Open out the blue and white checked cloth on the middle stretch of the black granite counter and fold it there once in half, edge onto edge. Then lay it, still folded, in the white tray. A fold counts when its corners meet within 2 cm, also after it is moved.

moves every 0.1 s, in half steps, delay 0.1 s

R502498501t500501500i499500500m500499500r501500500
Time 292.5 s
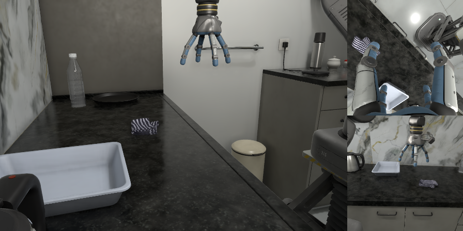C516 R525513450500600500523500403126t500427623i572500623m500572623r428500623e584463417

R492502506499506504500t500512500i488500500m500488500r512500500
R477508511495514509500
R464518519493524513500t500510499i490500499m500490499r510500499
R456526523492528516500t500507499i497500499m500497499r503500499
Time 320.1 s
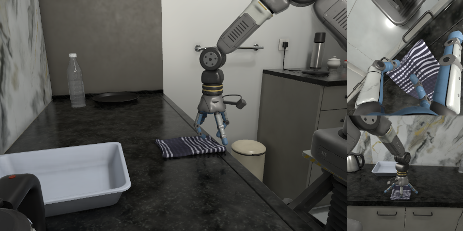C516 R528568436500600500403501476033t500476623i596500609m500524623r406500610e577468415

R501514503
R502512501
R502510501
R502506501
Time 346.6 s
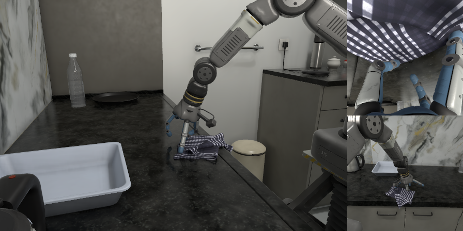C516 R502571444466592520406468487034t500476623i596500608m500524623r404500609e570475415

R499504496502464501500t500498501
R505504498502464501500
R518504502502466501500
R535504508502472501500
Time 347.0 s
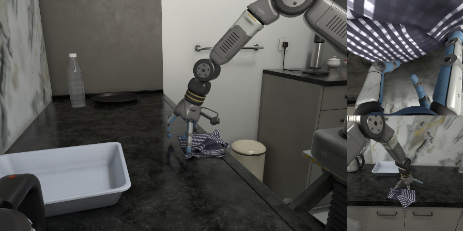C516 R502571443462592511413468464033t500477624i596500608m500524623r404500609e571474417

R549504511502480501500t500497500
R557504514i497500502
R558504516t500496500
R558504516
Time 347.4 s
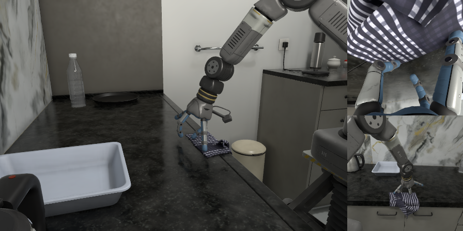C516 R512571445460592507417467454033t500477623i596500608m500524623r404500609e576470419

R552504514t500497501
R540504512i497500503
R527504507
hold
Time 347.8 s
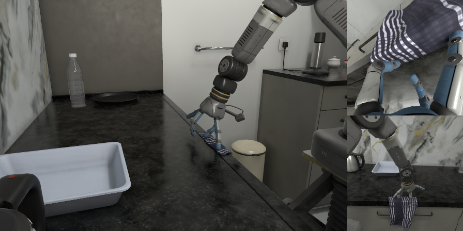C516 R522571448460592507417467454033t500477623i597500608m500524623r404500609e581467421

Rt500496502
R500502500
hold
hold
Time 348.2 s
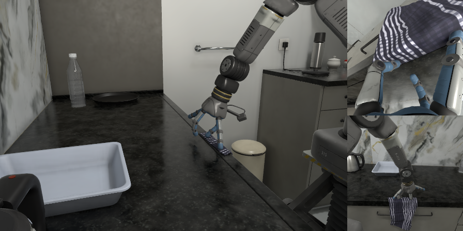C516 R523571448461592507417468454033t500477623i597500608m500524623r404500609e582466421

Rt500495502i496500504
hold
hold
hold
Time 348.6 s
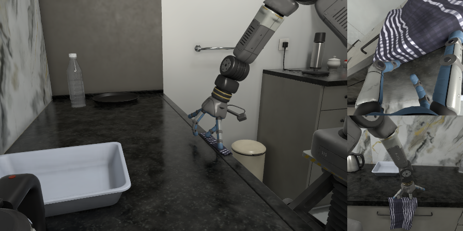C516 R523571448461592507417468454033t500477623i596500608m500524623r404500609e582466421

hold
Rt500495501
hold
hold
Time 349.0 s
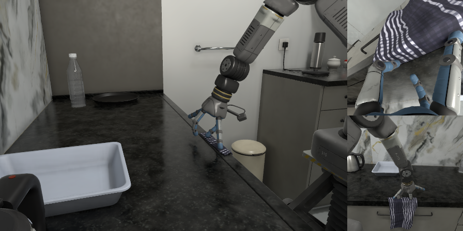C516 R523571448461592507417468454034t500477623i596500609m500524623r404500609e582466421

hold
R500502500504498501500
Rt500495502
hold
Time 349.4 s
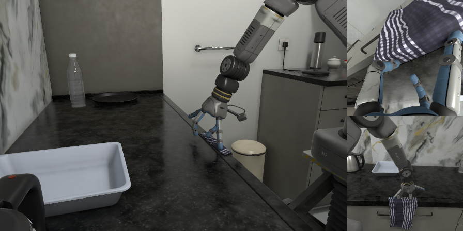C516 R523571448461592507417468454034t500476623i596500609m500524623r404500609e582466421

Ri496500502
R499504502
hold
hold
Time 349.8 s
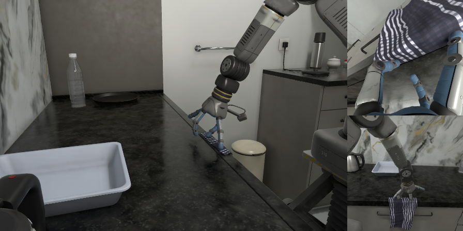C516 R523571448461592507417468454034t500476623i596500608m500524623r404500609e582466421

R497504501502498501500
hold
Ri497500503
Rt500495501
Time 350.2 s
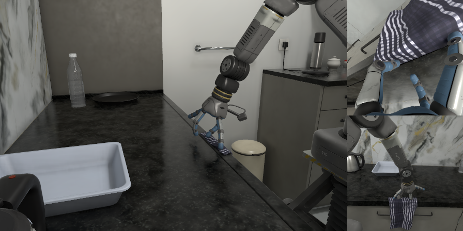C516 R523571448461592506417468453034t500476623i595500609m500524623r404500609e582466421

hold
Ri496500504
Ri497500503
hold
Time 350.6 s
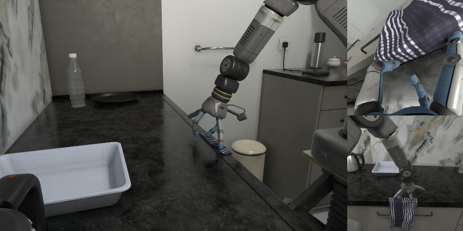C516 R523571448461592506417468453034t500476623i596500609m500524623r404500609e582466421

hold
Rt500496502
Ri497500502
hold
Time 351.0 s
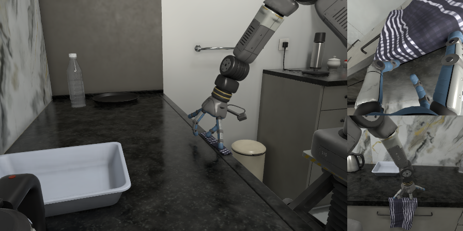C516 R523571448461592506417468453034t500476623i596500609m500524623r404500609e582466421

Ri498500502
R491502497t500496501
R479502495
R467502493
R459502490
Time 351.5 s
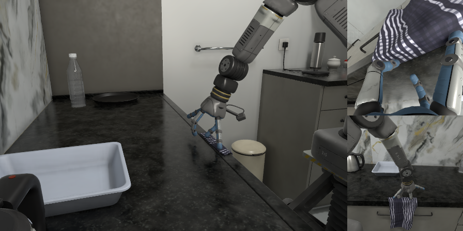C516 R521571447461592507418468453035t500475623i596500608m500524623r404500609e581467421

R455502489t500498501
R456502487
R456502487t500499501
R455504489
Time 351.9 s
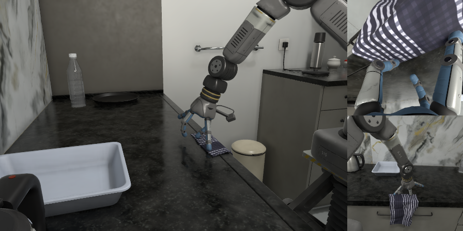C516 R513571445461592507418469453036t500474624i596500609m500524623r404500609e577470419

R455502489t500500501
R457502489
R457504489
R458504487t500499500
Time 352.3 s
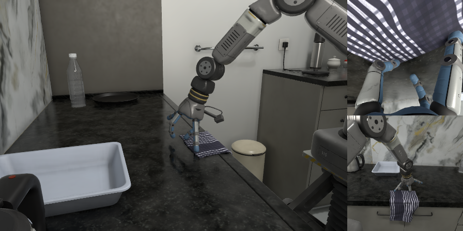C516 R503571443461592507418469453034t500476624i596500609m500524623r404500609e572474418

R455504489
R455504489
R457504489
R459504490
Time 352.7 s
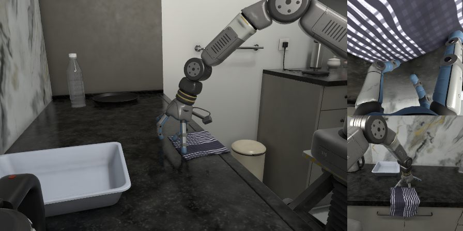C516 R494571441461592507418469453034t500476623i597500608m500524623r404500609e568479417

R459504490
R457504489
R457504489
R457504489
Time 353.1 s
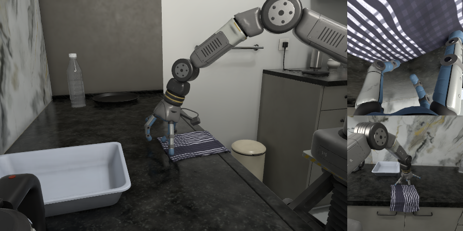C516 R485571438461592507418468453034t500476623i597500608m500524623r404500609e563485416

R457504489
R458504487
R459506490
R459506490i496500503
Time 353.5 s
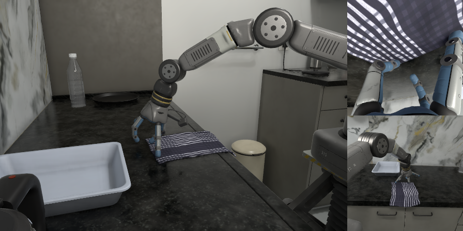C516 R476571436461592507418468453034t500476623i597500608m500524623r404500609e559493414

R467504491i496500503
R479504495
R490506499
hold
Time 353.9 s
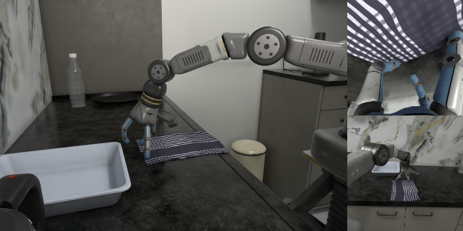C516 R469571434461592506418468453034t500477623i596500608m500524623r404500609e556503413

hold
R499484502
R506464502t500498500
R535458508498504499500t500499500i499500501
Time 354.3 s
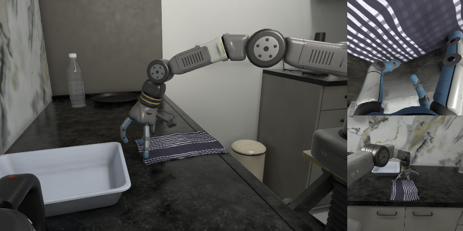C516 R469570434461592507418468453034t500476623i595500609m500524623r404500609e556503413

R572462512495506496500t500501500i502500499
R593476513492508493500i503500498
R597490513491508490500
R598498515491508490500
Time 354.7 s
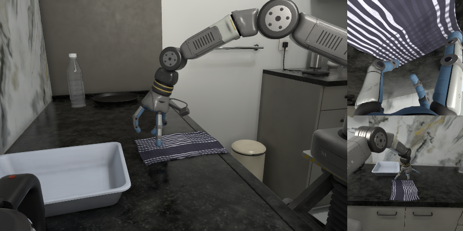C516 R481563436463593505415469457035t500476624i596500609m500524623r404500609e563485414

R598500515491510490500
R601500514491510490500
R601500514491508490500
R599504514491508490500
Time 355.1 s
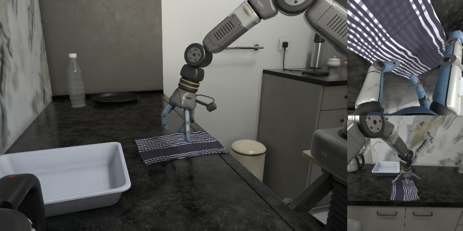C516 R502563439469595501411471466034t500476624i596500608m500524623r404500609e573472416

R597510515491508490500
R597520515491508490500
R595528514493508491500
R566522511496506494500
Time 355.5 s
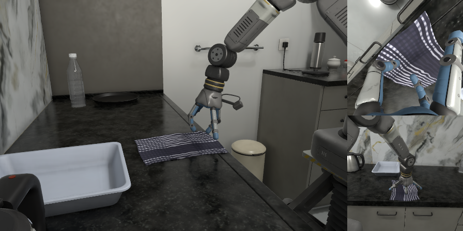C516 R524566442475597496407475473034t500476624i596500608m500524623r404500609e582465419

hold
R504500499499500497500
hold
hold
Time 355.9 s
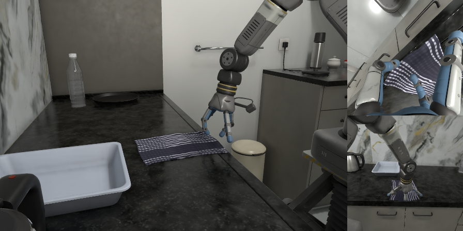C516 R532569443477597494406477476034t500476624i596500608m500524623r404500609e584464420

R502510501
R502522501
R502522501
R502516501
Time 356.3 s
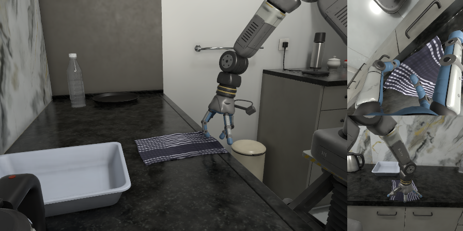C516 R532571443478597494406477476034t500476624i596500608m500524623r404500609e583465421

R502508501
R502504501
hold
hold
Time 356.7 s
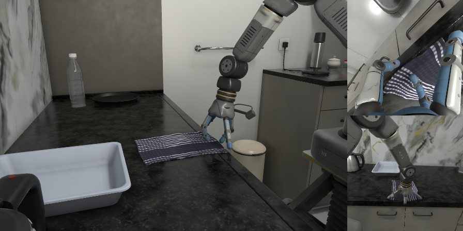C516 R532574443478597494406477476034t500476624i596500608m500524623r404500609e582467422

hold
R503498499500502500500t500506500m500495500
hold
R504498499t500506500m500495500
Rt500506500m500494500
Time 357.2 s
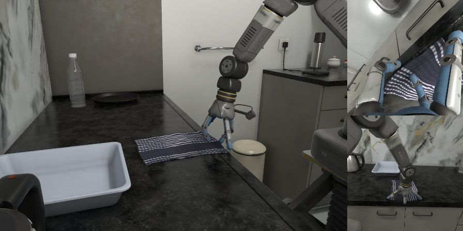C516 R532574442478597494405477477027t500480624i596500608m500521623r404500609e582467422

R506498502t500506500m500494500
R506496502t500506500m500494500
R504496501501500498500t500506499m500494499
R504498501t500506499m500494499
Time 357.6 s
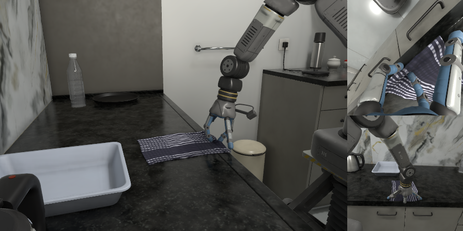C516 R533574443478597494406477477015t500487624i596500608m500516624r404500609e582466422

R504498501t500503500m500494500
R504496501t500500499m500495500
Rt500499500m500495500
R504498501m500494500
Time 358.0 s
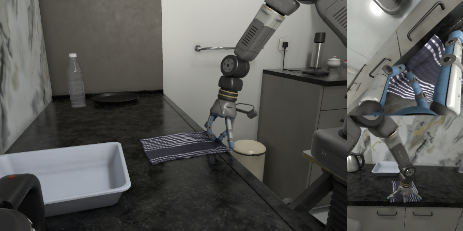C516 R534573443479598495405478476006t500491623i596500608m500510624r404500609e583466422

Rm500494499
Rm500492501
Rm500492500
R500494500t500504498m500492498
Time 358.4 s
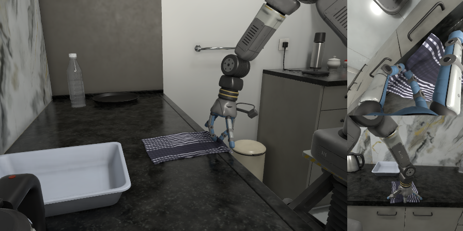C516 R534573443479598495405478476004t500489624i596500608m500506625r404500609e583466422

R494472498500500500500t500510496i498500501m500489492r501500501
R485444495t500514493i496500504m500483487r504500503
R472432490t500515492i495500504m500481485r506500505
R462434487i495500504
